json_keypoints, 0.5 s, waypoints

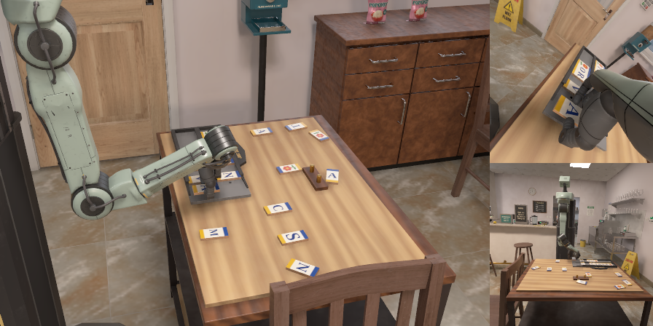R 388 204 47, 0 2 -100, -23 97 2, 19, tips 23 30 129, 23 82 130, 8 54 76, -14 52 67. Base. Camera 470 -1107 944, 2 85 -52, 100 -1 1
{"arm": {"points": [387.7, 201.4, 167.0, 391.9, 185.5, 46.6, 383.2, 223.0, 47.5], "thumb": [22.5, 30.0, 128.8], "index": [22.9, 81.5, 129.9], "middle": [8.1, 53.8, 76.4], "ring": [-13.7, 52.1, 67.4]}, "base": [0.0, 0.0, 0.000]}

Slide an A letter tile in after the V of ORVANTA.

{"arm": {"points": [385.9, 202.9, 154.3, 387.8, 193.8, 34.1, 382.5, 216.5, 34.6], "thumb": [23.2, 36.1, 126.0], "index": [24.0, 74.6, 127.6], "middle": [8.1, 53.8, 76.3], "ring": [-13.7, 52.2, 67.5]}}
